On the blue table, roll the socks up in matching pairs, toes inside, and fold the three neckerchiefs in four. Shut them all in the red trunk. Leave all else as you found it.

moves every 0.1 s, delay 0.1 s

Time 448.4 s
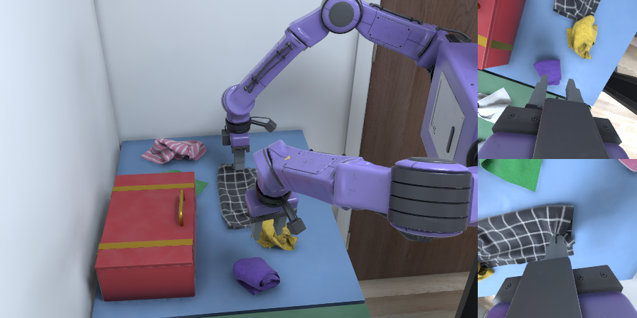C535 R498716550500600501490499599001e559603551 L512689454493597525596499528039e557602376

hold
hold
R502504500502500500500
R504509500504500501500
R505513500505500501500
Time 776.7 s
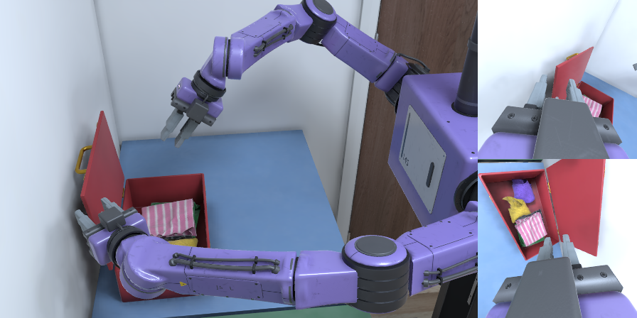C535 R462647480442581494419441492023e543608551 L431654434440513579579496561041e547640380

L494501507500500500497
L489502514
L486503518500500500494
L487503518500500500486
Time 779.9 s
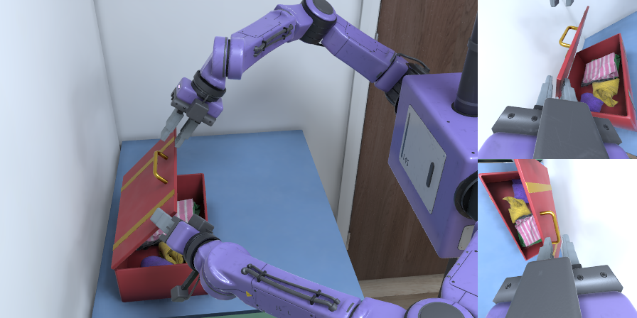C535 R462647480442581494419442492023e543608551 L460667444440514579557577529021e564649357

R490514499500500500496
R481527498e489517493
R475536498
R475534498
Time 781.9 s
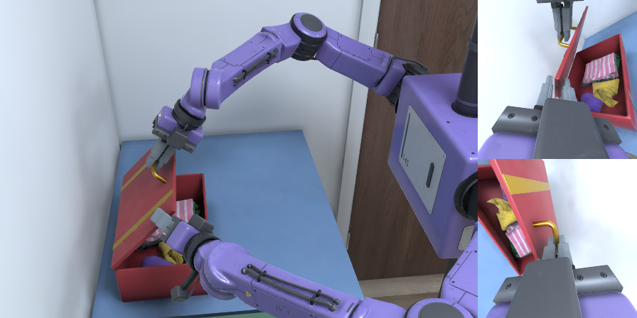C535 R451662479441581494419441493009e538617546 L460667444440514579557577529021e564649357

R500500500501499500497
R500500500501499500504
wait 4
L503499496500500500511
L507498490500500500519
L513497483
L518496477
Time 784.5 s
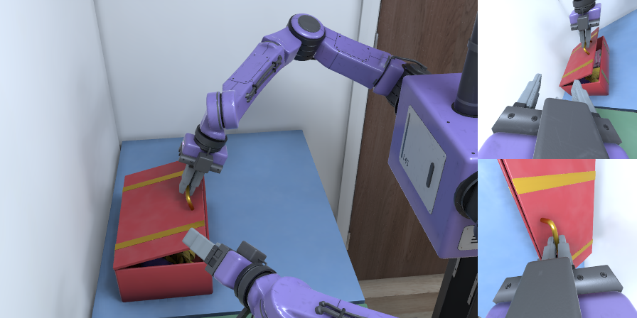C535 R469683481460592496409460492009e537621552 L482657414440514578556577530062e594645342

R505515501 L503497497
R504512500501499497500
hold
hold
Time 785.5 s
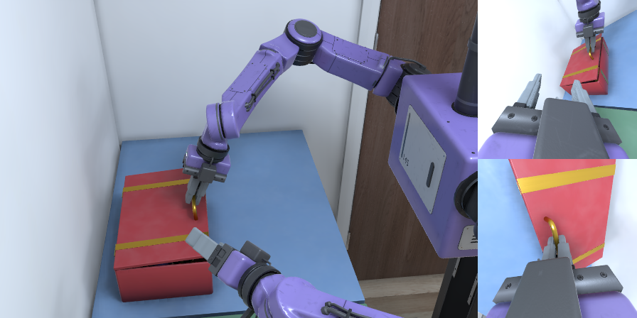C535 R471688481464593496407464491009e537623552 L483656413440514579556577529062e595645342

R501506500500500498500
R501506500
R501506500
R501505500501500499500
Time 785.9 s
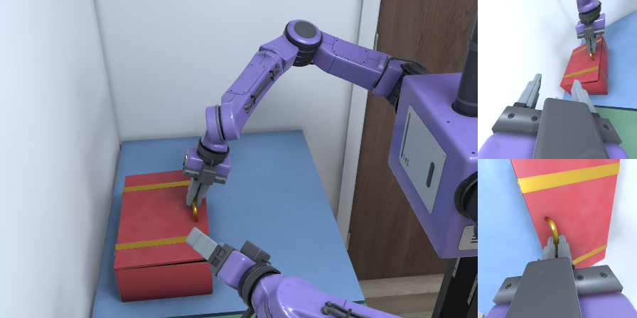C535 R471690481466594496407465491009e536623552 L483656413440514579556577529062e595645341

R501504500
R500503500
R500502500
hold
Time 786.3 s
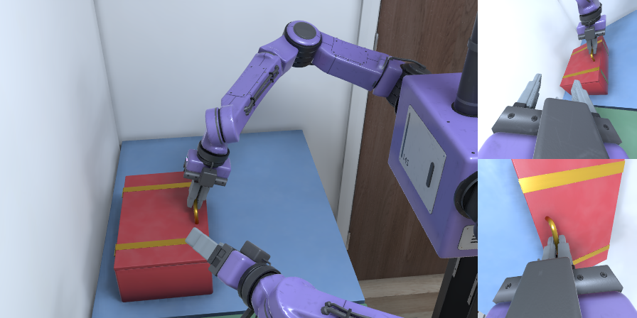C535 R472692481466594497406466491009e536623551 L483656413440514579556577529062e595645341

hold
R499500500
R496500500
R494501499500501500500
R492501499
R492501499500502500500
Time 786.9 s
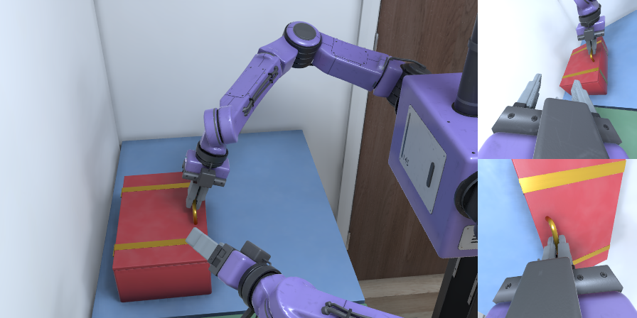C535 R470692481466594497406466492009e536624550 L483656413440514579556577529062e595645342

R492501499
R491501499500502500500
R491501499
R491501499499502500500
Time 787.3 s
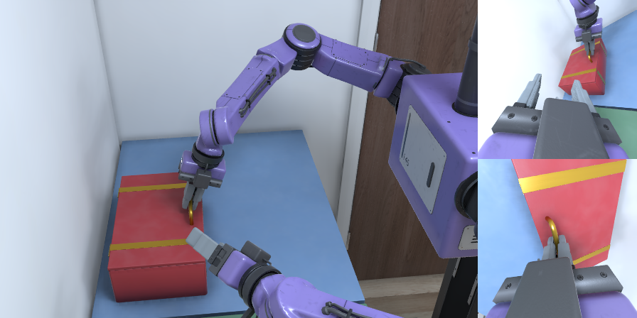C535 R468692481467594498406466492009e535624548 L483655413440514579556577529062e595645342

R491501499499502500500
R490500500499503500500
R491500500
R492500500
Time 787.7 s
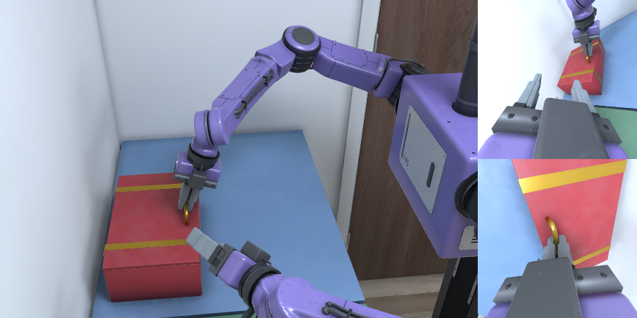C535 R466692480467594498406467494009e535625547 L483656413440514579556577529062e595645342

hold
hold
hold
hold
R499500500500501500511
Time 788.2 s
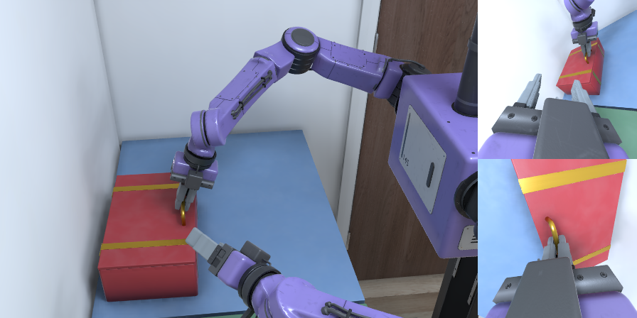C535 R465692480467594498406466495009e534625546 L483656413440514579556577529062e595645342

hold
hold
hold
R502497500 L500500500
R505488500e502497505
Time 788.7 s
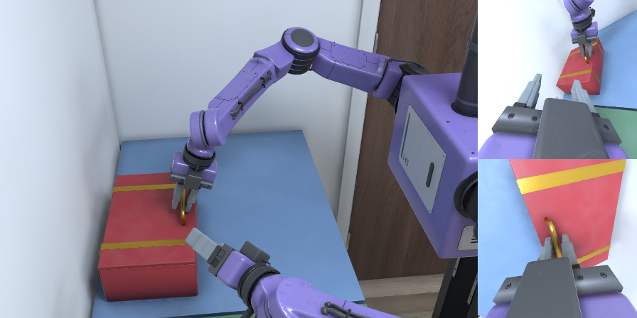C535 R464692480467594499406467496020e534625546 L483656413440514579556577529062e595645341

R509478501500500500510
R512467501
R515463501500500500519
R517464501
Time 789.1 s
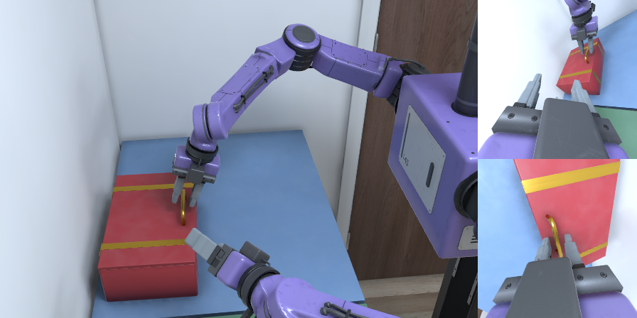C535 R467685480466594499406466496039e536621548 L483656413440514579556577529062e595645342

R520469501500500500509
R521472502e509485511
R522475502500500500507
R523477502
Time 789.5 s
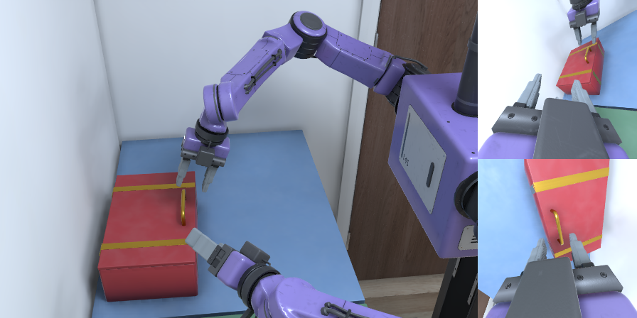C535 R473675481466594498406466496055e539615551 L483656413440514579556577529062e595645342

R524479502500500500507
R525481502
R528481502
R534482503
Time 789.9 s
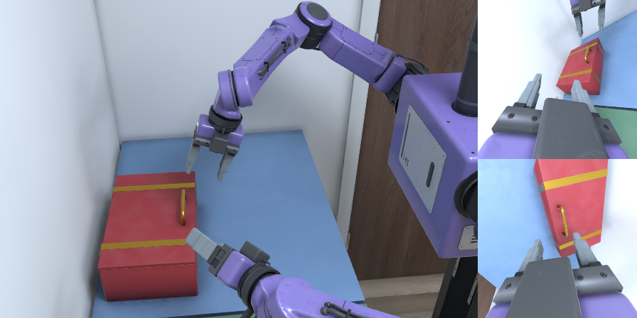C535 R481668481466594498406466496062e543611555 L483656413440514579556577529062e595645342

R535484504500500499500e514487514
R526490503
hold
hold
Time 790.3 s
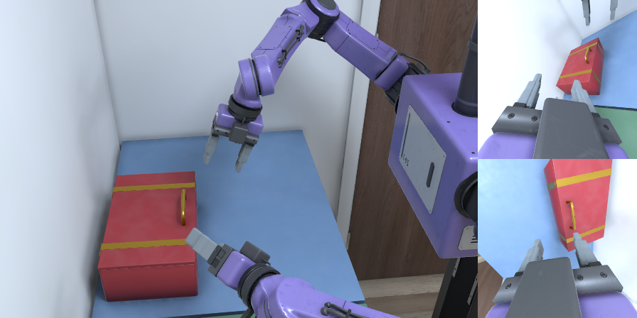C535 R490663482466594498406466496062e547607559 L483656413440514579556577529062e595645342

R501500500
hold
hold
hold
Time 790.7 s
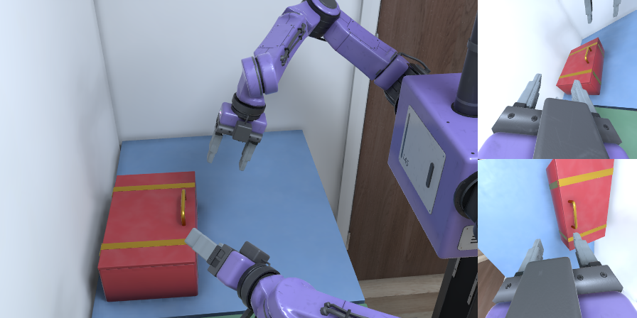C535 R491663482467594498406467496062e547607559 L483656413440514579556577529062e595645342

hold
hold
hold
hold
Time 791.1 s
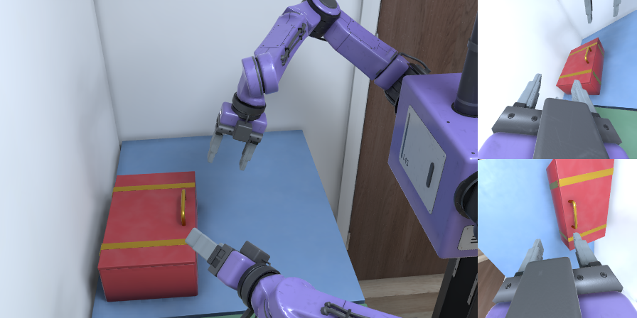C535 R491663482467594498406467496062e547607559 L483656413440514579556577529062e595645342

hold
hold
hold
hold
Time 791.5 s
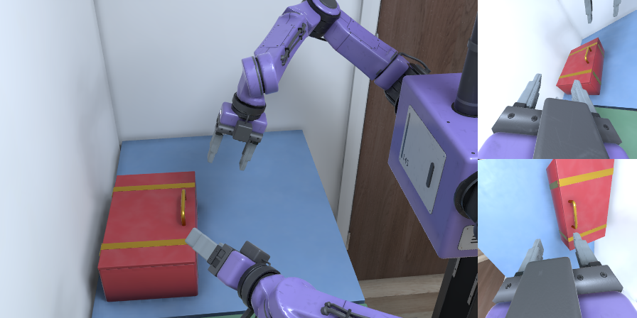C535 R491663482467594498406467496062e547607559 L483656413440514579556577529062e595645342

done
